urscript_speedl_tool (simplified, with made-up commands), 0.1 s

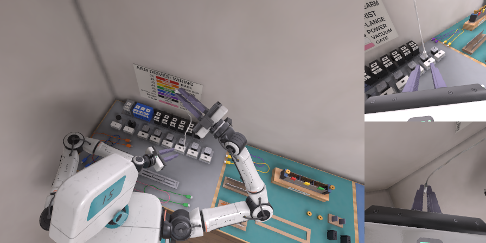R 10 571 453, -73 -21 65, -54 75 -37, 11. L -16 1103 439, 68 57 46, 56 0 -83, 32. Base. Camera 1274, 2 86 51, 100 -3 0

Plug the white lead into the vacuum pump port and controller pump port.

right: speedl(in_tool([0.000, 0.000, 0.000, 0.00, 0.00, 0.00]), a=5)
right: rq_move(255)
left: speedl(in_tool([0.050, 0.012, 0.098, 0.00, 0.00, 0.00]), a=5)
left: rq_move(191)
set_base([0.000, 0.000, 0.00])
